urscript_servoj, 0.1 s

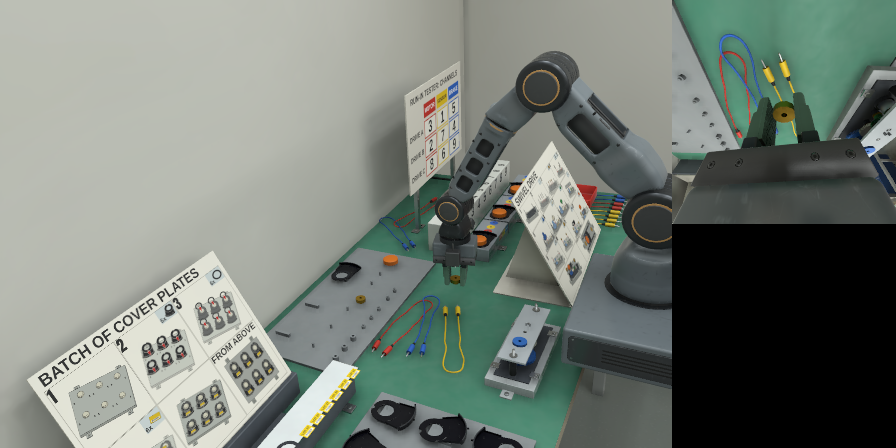R joints 1 36 117 0 27 -103, 462 -10 108, 1 0 -100, -98 -22 -1, 25. Torso joints 580. Base. Camera 12 1154 878, 49 -75 -44, -86 -50 -11
servoj([0.0229, 0.6233, 2.0336, -0.0083, 0.4778, -1.8064])
rq_move(188)
set_torso([0.580])
set_base([0.000, 0.000, 0.0000])

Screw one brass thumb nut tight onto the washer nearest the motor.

servoj([0.0146, 0.5076, 2.2169, -0.0076, 0.4171, -1.9647])
rq_move(220)
set_base([0.000, 0.000, 0.0001])
